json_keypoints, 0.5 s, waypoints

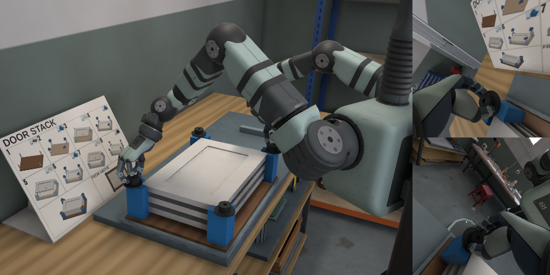R 442 -49 156, 2 -1 -100, -90 -44 -1, 24, tips 12 21 104, 20 57 105, 5 58 105, -8 34 53. L 490 424 157, 0 0 -100, 11 -99 0, 25, tips 13 -20 104, 20 -57 105, 6 -58 105, -8 -34 52. Base. Camera -424 838 716, 74 -53 -41, -57 -82 3
{"right": {"points": [440.2, -48.7, 275.8, 462.0, -39.6, 156.1, 422.4, -59.1, 155.6], "thumb": [12.2, 20.8, 104.0], "index": [19.8, 57.4, 104.8], "middle": [4.8, 57.9, 104.8], "ring": [-8.3, 34.1, 52.5]}, "left": {"points": [490.5, 423.6, 277.4, 492.8, 401.4, 157.3, 487.8, 446.4, 157.4], "thumb": [12.7, -19.7, 104.2], "index": [19.5, -56.8, 104.7], "middle": [5.5, -58.3, 104.9], "ring": [-8.0, -33.7, 52.4]}, "base": [0.0, 0.0, 0.000]}

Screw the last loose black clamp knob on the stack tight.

{"right": {"points": [440.1, -50.7, 275.9, 454.7, -56.5, 156.0, 427.4, -45.4, 155.7], "thumb": [13.9, 31.8, 101.6], "index": [19.2, 51.5, 104.1], "middle": [4.8, 51.3, 103.0], "ring": [-8.3, 34.1, 48.7]}, "left": {"points": [491.0, 425.5, 278.0, 481.2, 413.3, 158.0, 500.8, 436.4, 157.9], "thumb": [12.9, -36.4, 99.3], "index": [18.7, -51.4, 103.4], "middle": [4.9, -49.0, 101.9], "ring": [-8.0, -33.7, 48.4]}, "base": [0.1, -0.1, 0.001]}
